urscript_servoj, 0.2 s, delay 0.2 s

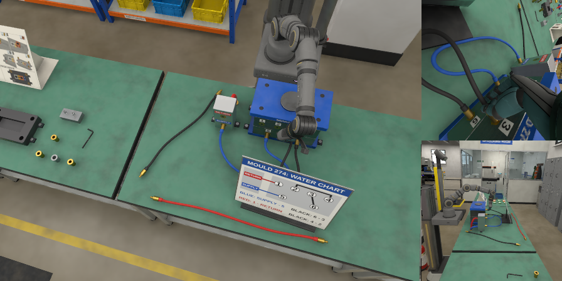R joints -24 47 -15 61 1 89 93, 519 119 130, -28 41 -87, 0 -91 -42, 6, tips 14 27 105, 19 44 106, 3 47 104. Torso joints 582. Base. Camera 1067 21 1268, -37 -17 -91, -27 96 -7
servoj([-0.4145, 0.8170, -0.2677, 1.0643, 0.0248, 1.5504, 1.6239])
rq_move(236)
set_thumb([0.014, 0.027, 0.105])
set_index([0.019, 0.044, 0.106])
set_middle([0.003, 0.047, 0.104])
set_torso([0.582])
set_base([0.000, 0.000, 0.0000])

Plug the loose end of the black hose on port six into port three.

servoj([-0.4153, 0.8150, -0.2681, 1.0686, 0.0240, 1.5458, 1.6235])
rq_move(215)
set_thumb([0.013, 0.023, 0.105])
set_index([0.018, 0.055, 0.105])
set_middle([0.003, 0.056, 0.105])
